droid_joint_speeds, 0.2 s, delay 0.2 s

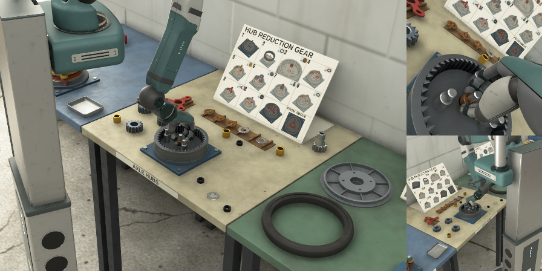R joints -14 92 116 -67 6, 370 97 50, 2 7 -100, 99 17 3, 16, tips 16 31 124, 24 63 126, 6 61 125. Torso joints 969. Base. Camera -263 -1368 1084, 37 76 -54, 91 -42 3

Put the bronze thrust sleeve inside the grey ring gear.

[0.00, 0.00, 0.00, 0.00, 0.00, 0.99, -0.007, -0.040, 0.015, 0.005, 0.027, 0.009, 0.002, 0.015, 0.009, 0.000, 0.000, 0.000, 0.00]
